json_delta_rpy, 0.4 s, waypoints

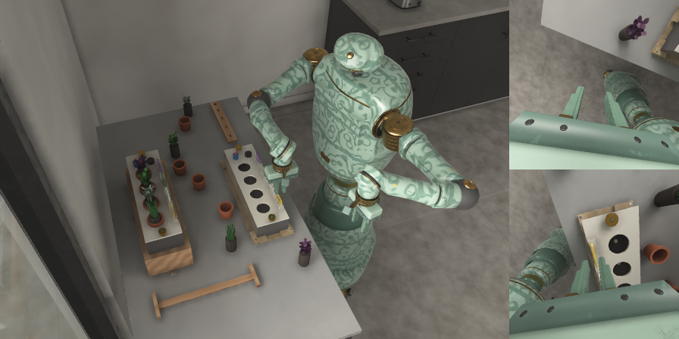R 437 104 164, 1 0 -100, 98 -19 1, 18. L 330 409 242, -1 0 -100, -5 -100 0, 38. Base. Camera 1076 1020 1438, -35 -60 -72, -87 50 0

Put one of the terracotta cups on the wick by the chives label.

{"right": {"position": {"x": -0.4, "y": -0.2, "z": -0.3}}, "left": {"position": {"x": -0.1, "y": 0.0, "z": 0.0}}, "base": {"forward": 6.7, "left": -1.6, "turn_left": 1.0}}
